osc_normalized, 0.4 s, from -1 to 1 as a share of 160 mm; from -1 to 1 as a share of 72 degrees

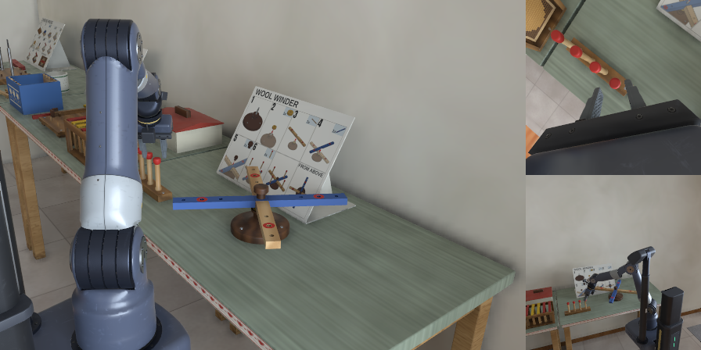R 454 387 135, 30 28 -91, 69 -73 0, 42. Base. Camera -358 -704 625, 70 60 -38, 66 -75 3

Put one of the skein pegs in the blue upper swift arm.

[0.020, 0.007, -0.011, 0.000, 0.000, 0.000, 0.23, 0.000, 0.000, 0.000]
